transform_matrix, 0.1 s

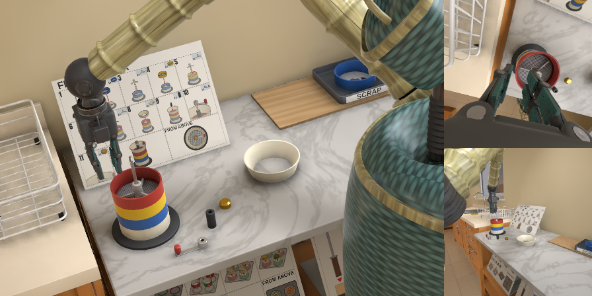R 811 21 218, 1 0 -100, -55 -83 0, 30. Camera -258 927 1208, 51 -63 -58, -82 -56 -11
matrix: 0.835 -0.551 0.008 0.811 -0.551 -0.835 -0.004 0.021 0.009 -0.001 -1.000 0.218; gripper: 0.030

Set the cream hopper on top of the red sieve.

matrix: 0.835 -0.551 0.000 0.804 -0.551 -0.834 -0.020 0.005 0.011 0.017 -1.000 0.252
